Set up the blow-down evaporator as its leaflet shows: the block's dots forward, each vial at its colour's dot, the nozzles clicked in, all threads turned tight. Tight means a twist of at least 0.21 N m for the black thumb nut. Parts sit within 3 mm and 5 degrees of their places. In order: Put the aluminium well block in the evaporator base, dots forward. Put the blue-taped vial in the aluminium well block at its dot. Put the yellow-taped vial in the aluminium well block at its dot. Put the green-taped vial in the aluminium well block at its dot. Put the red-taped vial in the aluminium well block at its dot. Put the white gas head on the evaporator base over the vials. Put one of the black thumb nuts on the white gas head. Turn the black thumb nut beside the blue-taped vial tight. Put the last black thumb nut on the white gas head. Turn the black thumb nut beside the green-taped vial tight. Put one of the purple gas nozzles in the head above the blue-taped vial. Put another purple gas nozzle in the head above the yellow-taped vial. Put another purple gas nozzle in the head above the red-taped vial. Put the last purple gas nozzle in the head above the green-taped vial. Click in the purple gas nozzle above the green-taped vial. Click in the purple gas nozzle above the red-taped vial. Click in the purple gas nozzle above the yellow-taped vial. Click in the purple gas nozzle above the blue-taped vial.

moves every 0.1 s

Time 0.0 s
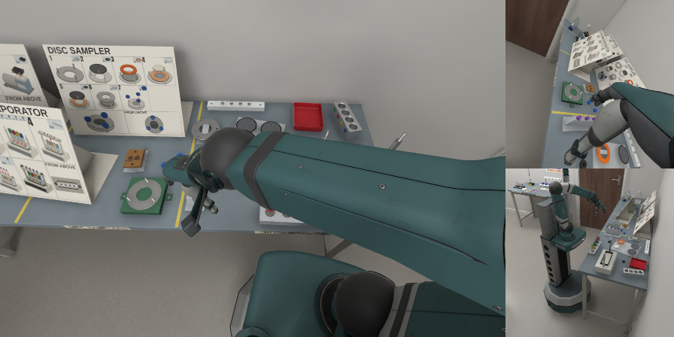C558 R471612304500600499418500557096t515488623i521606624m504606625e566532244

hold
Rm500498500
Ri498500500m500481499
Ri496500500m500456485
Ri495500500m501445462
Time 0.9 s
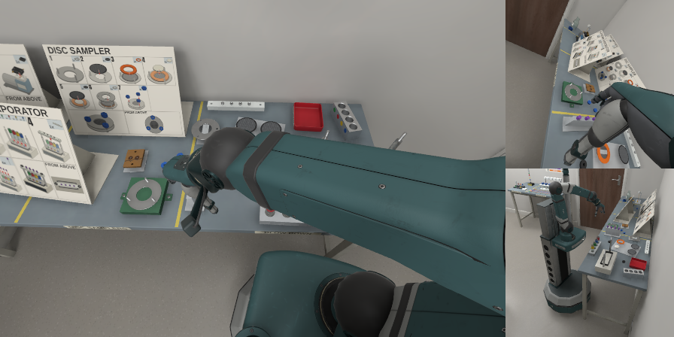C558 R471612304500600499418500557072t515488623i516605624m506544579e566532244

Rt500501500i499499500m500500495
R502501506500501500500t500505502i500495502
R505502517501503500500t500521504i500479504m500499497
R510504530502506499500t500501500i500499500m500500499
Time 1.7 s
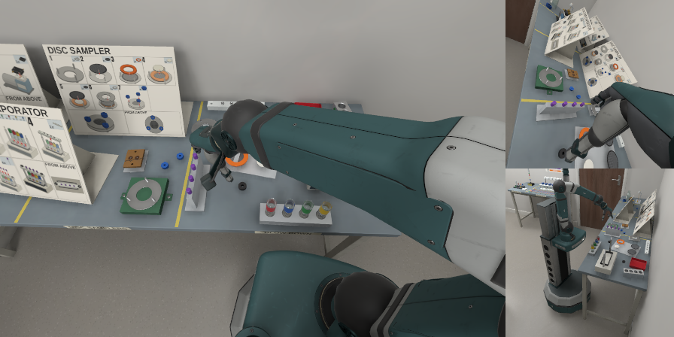C558 R481616329503600504429499570067t515491624i515603625m506543574e558531247

R534507549503510498500
R536507547503510497500
R539507545503509497500
R542507544504509497500
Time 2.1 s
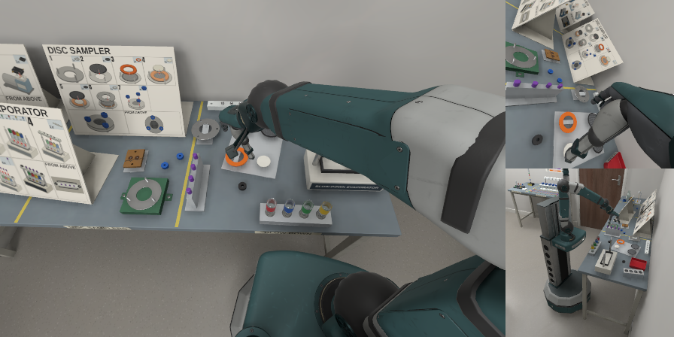C558 R495619347507599507439499579068t515491624i515603625m506543574e553531253

R544506541504509497500
R546507538503509497500
R548507536502509497500
R550506534502509497500
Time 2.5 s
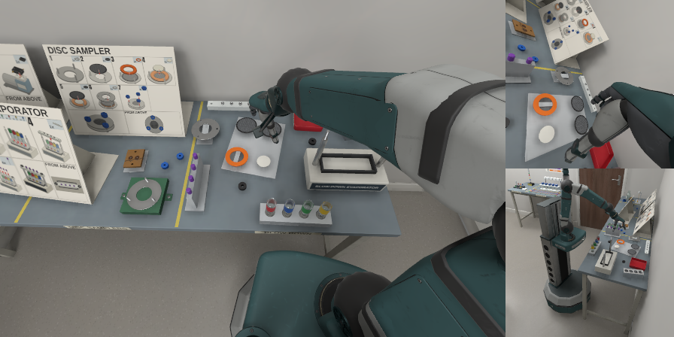C558 R513622363512599509450498586068t515491624i515603625m506543574e550531259

R552506531502509497500
R553506528502509497500
R555507526502509496500
R556507523502508496500
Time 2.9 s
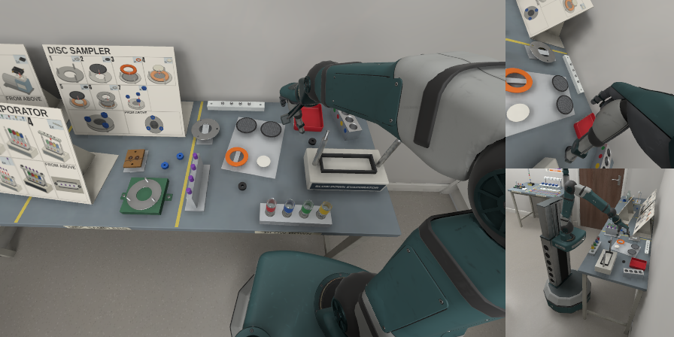C558 R534625374518598509461498592068t515491624i515603625m506543574e550532266

R556506521502508496500
R556508520501508496500
R555512521501508496500
R553516523501507496500
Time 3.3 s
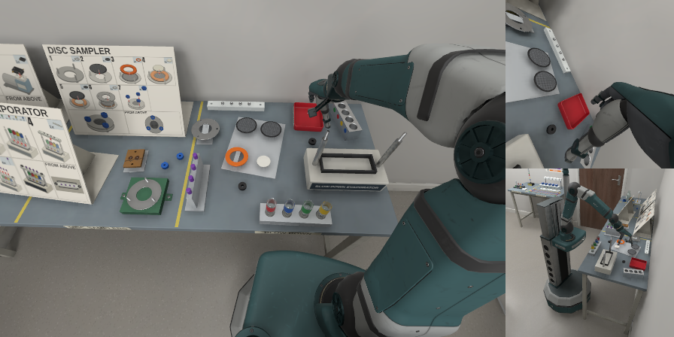C558 R556629383523597508472499596068t515491624i515603625m506543574e553533274

R550518525501506496500
R547522528501504496500
R544525530501504496500
R542527530501503496500
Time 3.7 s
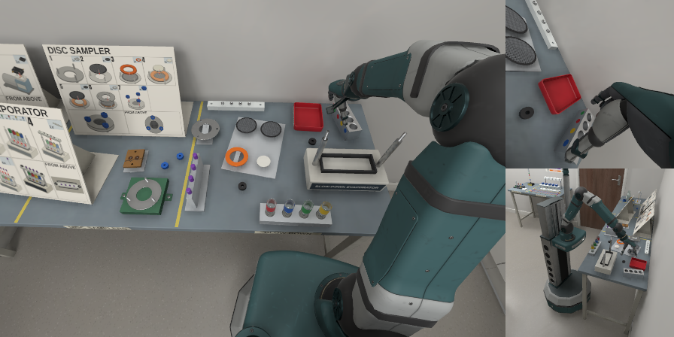C558 R574639395528596507478500598068t515491624i515603625m506543574e557539289

R541527530501502496500
R538526528501502496500
R534523524501502497500
R526516517
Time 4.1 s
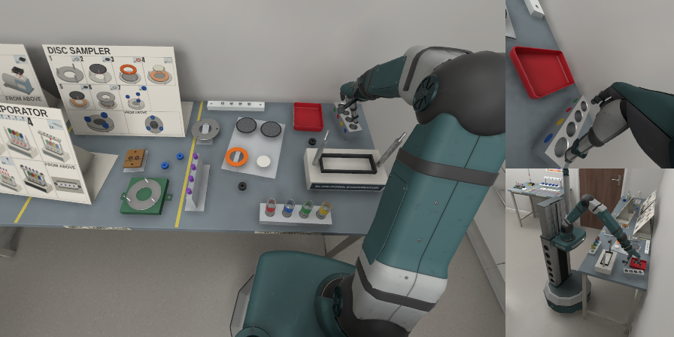C558 R589649406533594506481500598068t515491624i515603625m506543574e564547303

R517510510500501498500
R509505505
hold
hold
hold
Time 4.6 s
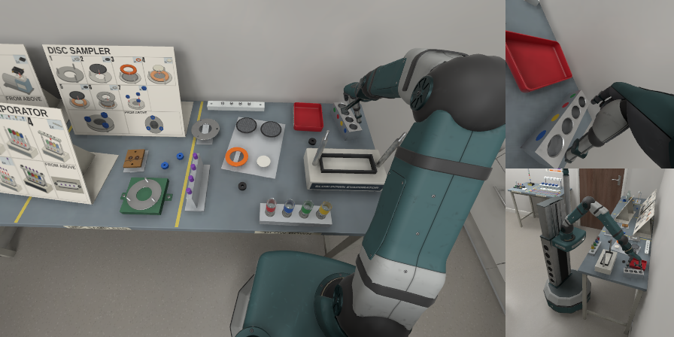C558 R592651408534594506481500598068t515491624i515603625m506543574e566550306

hold
R498507501500500500500
R496515501
R497519501
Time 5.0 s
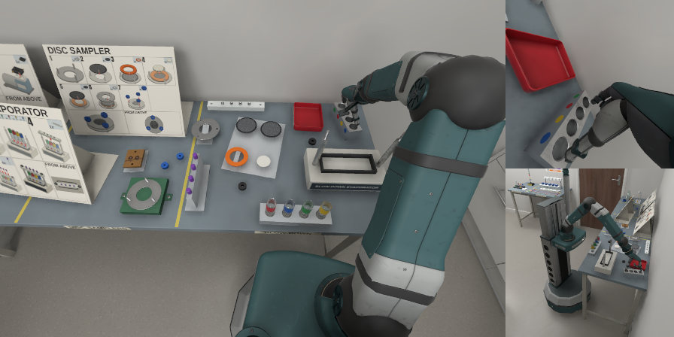C558 R591655408534594506481500598068t515491624i515603625m506543574e566552307

R499519501
R499518500
R499515500
R500509500
